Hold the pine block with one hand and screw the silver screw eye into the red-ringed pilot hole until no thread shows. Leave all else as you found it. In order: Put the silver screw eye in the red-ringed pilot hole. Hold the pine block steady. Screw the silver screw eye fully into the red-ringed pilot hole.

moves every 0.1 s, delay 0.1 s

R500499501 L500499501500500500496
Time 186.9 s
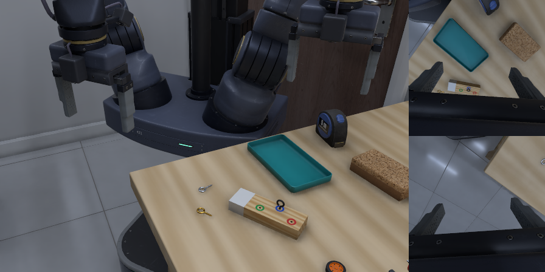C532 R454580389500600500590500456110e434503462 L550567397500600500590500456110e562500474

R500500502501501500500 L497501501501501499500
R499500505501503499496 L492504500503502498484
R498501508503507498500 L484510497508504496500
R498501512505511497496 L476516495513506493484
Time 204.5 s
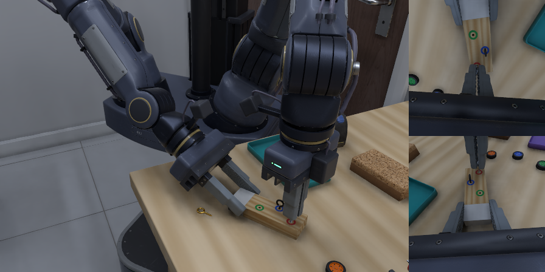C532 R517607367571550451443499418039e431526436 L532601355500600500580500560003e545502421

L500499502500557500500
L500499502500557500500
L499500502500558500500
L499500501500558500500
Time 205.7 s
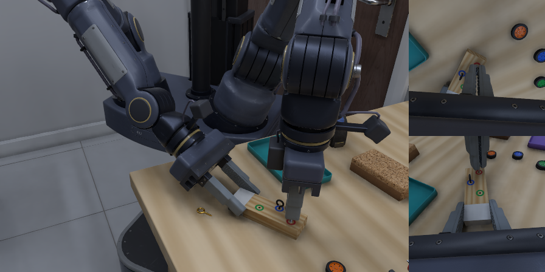C532 R517607367571550451443499418039e431525436 L532601355500600500469500405003e553504420

L499500501500556500500
L499500501500557500500
L500499502500554500500
L500499501500543500500
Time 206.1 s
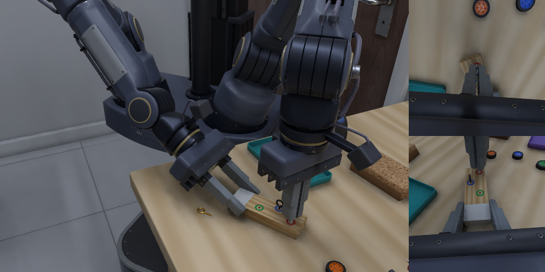C532 R517607367571550451443499418039e431525436 L531601355500600501409501458003e555505420

L499499501500530501500
L499499501500525500500
L499499502500523500500
L500500502500521500517e510504498
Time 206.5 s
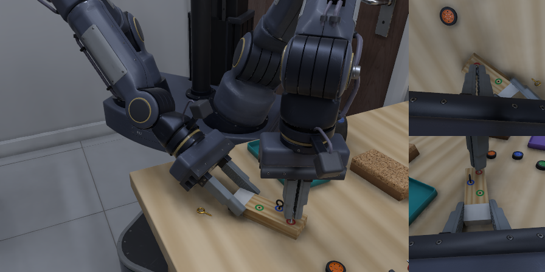C532 R517607367571550451443499418039e431525436 L531601355500600501400500504003e557505419

L500499501500513500500
L500499501500505500500
hold
hold
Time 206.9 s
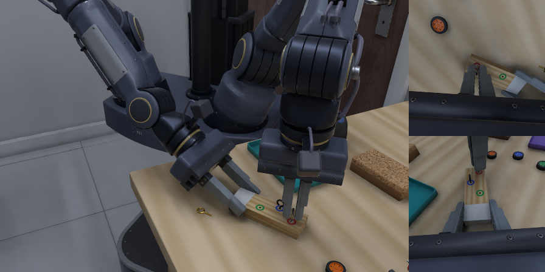C532 R518607367571550451443499418039e431525436 L532601355501600501404500529013e559506419

hold
L500499501500496500500
L500499501500476500500
L499499501499455500500
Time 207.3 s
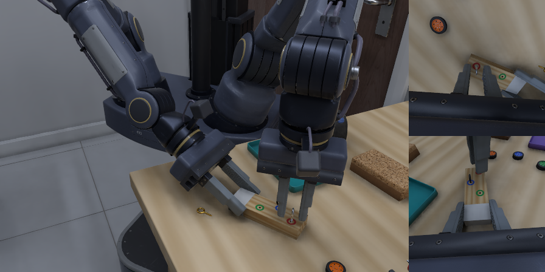C532 R517607367571550451443499418039e431525436 L532601355500600501404500527020e559506419

L500499501499445500500
L500499501500444500500
L500499501500444500500
L499499501500444500500
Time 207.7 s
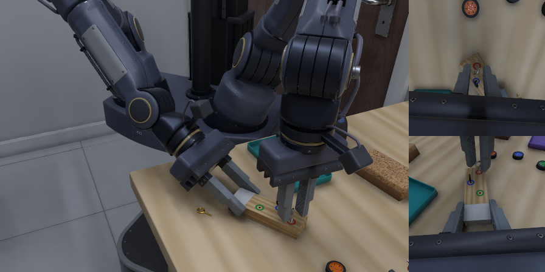C532 R517607367571550451443499418039e431525436 L531601355500600500410500456020e557505420

L499499501500443500500
L500499501500442500500
L500499501500443500500
L500499502500443500500
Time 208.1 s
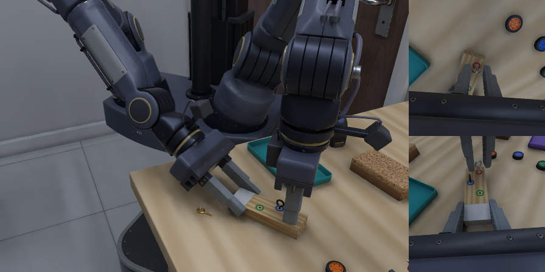C532 R517607367571550451443499418039e431525436 L531601355500600500472500404020e555504420

L500499502500442499500
L500499501500443499500
L499499501500443500500
L499499501500443500500
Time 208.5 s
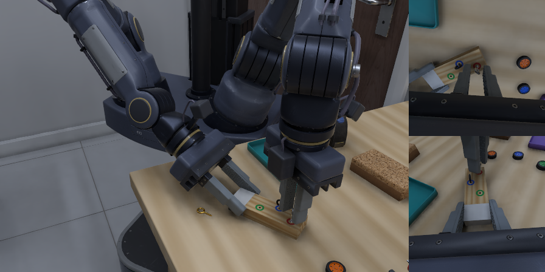C532 R517607367571550451443499418039e431525436 L532601355500600500553500415020e552503420

L500499501500443500500
L500499501499442500500
L500499501499443500500
L499499502500443500500
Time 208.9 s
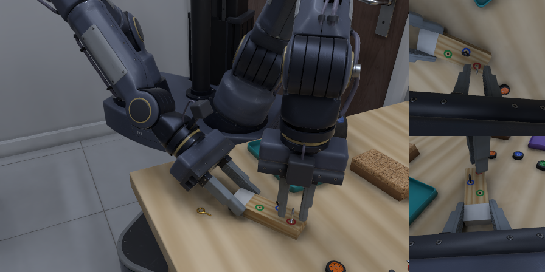C532 R517607367571550451443499418039e431525436 L532601355500600500599500483020e550503421

L499499501500443500500
L500499501500442500500e497500499
L500499501500443500500
L500499501500443500500
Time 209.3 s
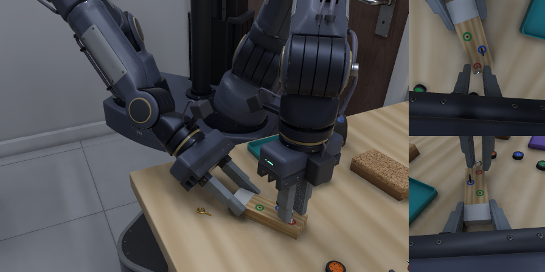C532 R517607367571550451443499418039e431526436 L531601355500600500579500562020e547502421

L499499501500443500500
L500499501499442500500
L500499501499442500500
L499499502500443500500
